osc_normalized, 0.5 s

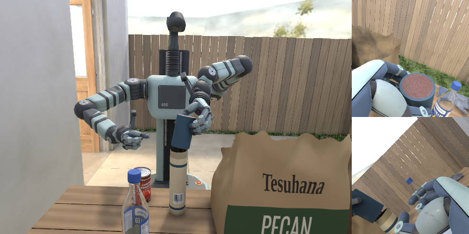R 625 -61 184, 46 88 12, 88 -48 7, 8, tips 15 24 91, 15 54 91, 5 37 62, -8 34 55. L 704 60 256, 61 -65 -46, -73 -69 0, 45, tips 12 -8 104, 18 -66 105, 3 -66 105, -11 -63 102. Camera 1269 41 408, -97 -1 -23, -2 100 2

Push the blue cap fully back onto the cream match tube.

[0.000, 0.000, 0.000, 0.000, 0.000, 0.000, 0.79, 0.000, 0.000, 0.000, 0.000, 0.000, 0.000, 0.000, 0.000, 0.000, 0.000, 0.000, 0.000, 0.044, -0.043, -0.026, 0.027, 0.032, 0.000, 0.25, 0.000, 0.000, 0.000, 0.000, 0.000, 0.000, 0.000, 0.000, 0.000, 0.000, 0.000, 0.000]
